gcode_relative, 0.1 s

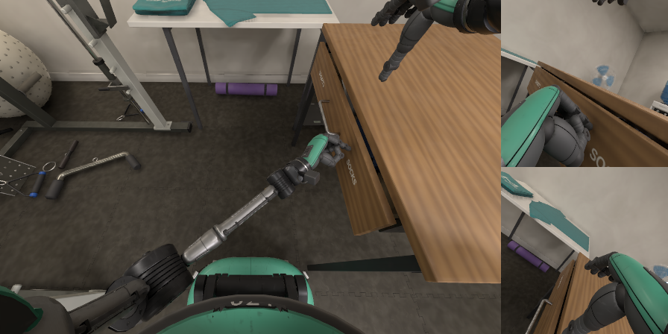R 546 -250 1013, 42 0 -91, 91 1 42, 96, tips 15 -10 124, 21 104 125, 4 104 125, -12 105 122, -27 100 105. L 478 -274 776, 9 -97 -24, -89 3 -46, 0, tips 21 -44 81, 17 -48 125, 6 -44 74, -10 -40 66, -22 -39 60. Base. Head 0 46. Camera 177 1 1183, 51 0 -86, 0 -100 0

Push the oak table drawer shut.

T2 G91 G1 X0.1 Y-1.4 Z-0.2
